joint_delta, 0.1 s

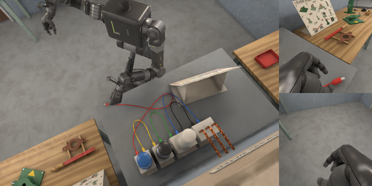R joints 128 108 -85 135 -96 105 -73, 277 -442 1209, 42 39 -82, 31 -91 -28, 16, tips 15 25 124, 15 69 126, 7 44 74, -10 40 66, -22 39 60. L joints 12 12 -26 114 3 -74 63, 465 68 909, 18 -48 -86, -93 -36 0, 16, tips 15 -25 124, 15 -69 126, 6 -44 74, -10 -40 66, -22 -39 60. Torso joints 370. Base. Camera 762 541 2089, -34 -24 -91, -45 89 -6

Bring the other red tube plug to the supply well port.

R500500500500500500500501t500500500i500500500m500500500l500500500 L501498494490493508506499t500500500i500500499m500500500r500500499l500500500 B500500500
